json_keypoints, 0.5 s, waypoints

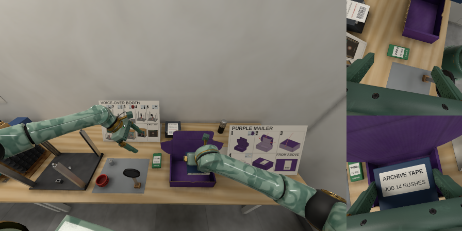R 431 -27 190, 48 11 -87, 23 -97 0, 102. L 439 277 238, 14 -54 -83, -97 -25 -1, 110. Base. Camera 109 19 732, 74 16 -66, 22 -98 0
{"right": {"points": [373.8, -40.6, 294.0, 417.0, 32.3, 189.5, 445.2, -86.0, 189.5]}, "left": {"points": [421.5, 341.6, 337.6, 375.7, 260.6, 237.7, 501.6, 292.8, 238.5]}, "base": [0.0, 0.0, 0.000]}

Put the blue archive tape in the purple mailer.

{"right": {"points": [346.7, -29.1, 244.3, 391.7, 37.7, 139.3, 415.3, -71.3, 139.3]}, "left": {"points": [421.5, 341.4, 337.9, 375.6, 260.4, 238.0, 501.6, 292.6, 238.8]}}
